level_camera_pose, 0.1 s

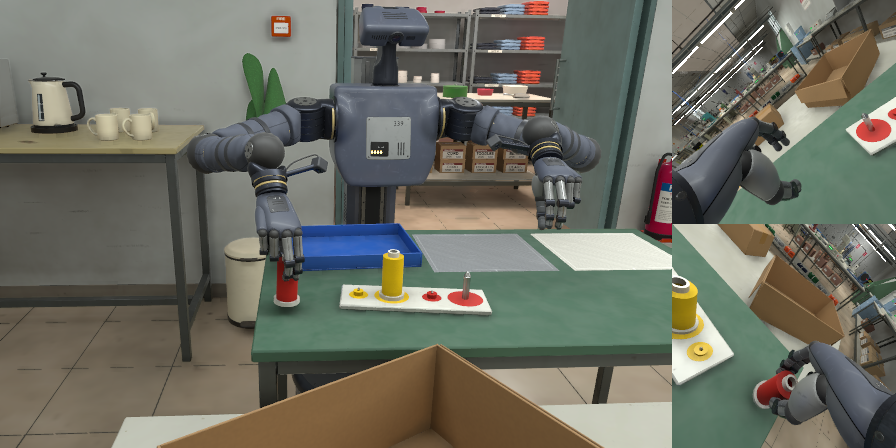R -81 384 916, 0 100 0, 32 -1 -95, 31, tips 15 22 124, 23 68 126, 6 69 125, -10 40 60, -21 40 54. L 414 318 1008, -2 94 -34, 6 34 94, 52, tips 15 -13 124, 24 -80 126, 6 -80 125, -10 -41 65, -22 -39 59. Base. Camera 465, 0 31 95, 100 -1 0
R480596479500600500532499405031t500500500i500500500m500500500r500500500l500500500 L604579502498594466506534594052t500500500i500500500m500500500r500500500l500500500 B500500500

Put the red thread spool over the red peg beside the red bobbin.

R487587480500600500535500406017t501511498i499493499m500494498r500501497l500500498
